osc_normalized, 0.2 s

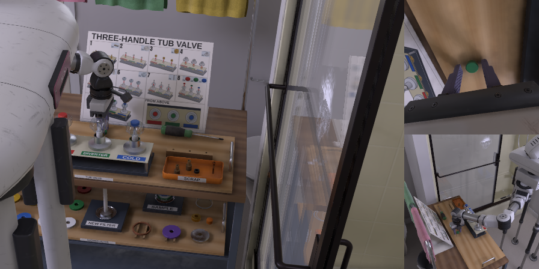R 739 -190 869, 0 0 -100, -98 17 0, 39. Base. Camera -644 -339 1700, 85 -10 -52, -8 -99 7

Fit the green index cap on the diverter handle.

[0.000, 0.000, 0.000, 0.000, 0.000, 0.000, 0.71, 0.000, 0.000, 0.000]
